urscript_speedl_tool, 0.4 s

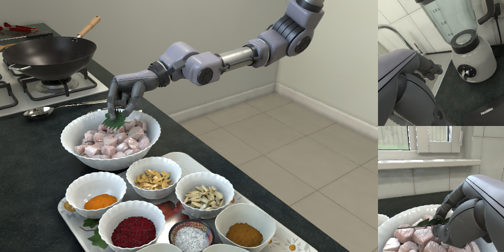R -160 401 728, -28 71 -65, -94 -35 3, 0, tips 14 41 123, 21 53 124, 5 45 63, -12 43 56, -28 40 51. L 302 255 48, -12 99 -7, 23 10 97, 96, tips 15 12 123, 26 -105 124, 5 -106 125, -16 -106 122, -40 -102 103. Camera 508, 1 50 87, 100 -2 0

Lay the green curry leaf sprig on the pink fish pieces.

speedl(in_tool([-0.019, 0.007, 0.017, 0.00, 0.00, 0.00]), a=5) # right
rq_move(254) # right
set_thumb([0.001, -0.011, 0.004]) # right
set_index([0.002, 0.013, 0.005]) # right
set_middle([0.000, -0.003, 0.000]) # right
set_ring([0.000, 0.000, 0.000]) # right
set_little([0.000, 0.000, 0.000]) # right
speedl(in_tool([0.000, 0.000, 0.000, 0.00, 0.00, 0.00]), a=5) # left
rq_move(0) # left
set_thumb([0.000, 0.000, 0.000]) # left
set_index([0.000, 0.000, 0.000]) # left
set_middle([0.000, 0.000, 0.000]) # left
set_ring([0.000, 0.000, 0.000]) # left
set_little([0.000, 0.000, 0.000]) # left
